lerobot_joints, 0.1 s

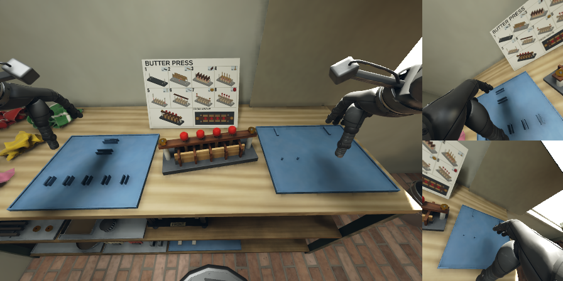R joints 125 62 -89 124 78 -94 75, 450 -255 238, -1 0 -100, 97 -26 -1, 96, tips 15 -12 123, 21 106 124, 4 106 125, -13 107 122, -28 102 104. L joints 145 87 -108 120 80 -89 46, 418 415 238, 0 0 -100, -97 -26 0, 96, tips 15 12 123, 24 -105 124, 7 -106 126, -10 -40 66, -21 -39 59. Torso joints 193. Base. Head 6 37. Camera 152 9 497, 69 8 -72, 10 -99 -1
{"right_j1.pos": 125.0, "right_j2.pos": 61.7, "right_j3.pos": -89.5, "right_j4.pos": 124.4, "right_j5.pos": 78.0, "right_j6.pos": -94.4, "right_j7.pos": 75.0, "right_grip.pos": 100, "right_thumb_x.pos": 15.2, "right_thumb_y.pos": -12.1, "right_thumb_z.pos": 123.0, "right_index_x.pos": 21.1, "right_index_y.pos": 105.9, "right_index_z.pos": 124.1, "right_middle_x.pos": 4.0, "right_middle_y.pos": 106.5, "right_middle_z.pos": 125.2, "right_ring_x.pos": -12.7, "right_ring_y.pos": 106.9, "right_ring_z.pos": 122.0, "right_little_x.pos": -27.9, "right_little_y.pos": 102.0, "right_little_z.pos": 103.5, "left_j1.pos": 145.5, "left_j2.pos": 87.4, "left_j3.pos": -107.6, "left_j4.pos": 120.3, "left_j5.pos": 79.6, "left_j6.pos": -88.7, "left_j7.pos": 45.8, "left_grip.pos": 100, "left_thumb_x.pos": 14.9, "left_thumb_y.pos": 12.3, "left_thumb_z.pos": 122.9, "left_index_x.pos": 23.7, "left_index_y.pos": -105.3, "left_index_z.pos": 124.5, "left_middle_x.pos": 6.8, "left_middle_y.pos": -105.8, "left_middle_z.pos": 125.6, "left_ring_x.pos": -9.7, "left_ring_y.pos": -40.1, "left_ring_z.pos": 66.0, "left_little_x.pos": -21.4, "left_little_y.pos": -39.3, "left_little_z.pos": 59.3, "t1.pos": 192.6, "forward.pos": 0.0, "left.pos": 0.0, "turn_left.pos": 0.0, "pan.pos": 5.7, "tilt.pos": 37.1}

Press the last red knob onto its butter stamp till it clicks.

{"done": true}
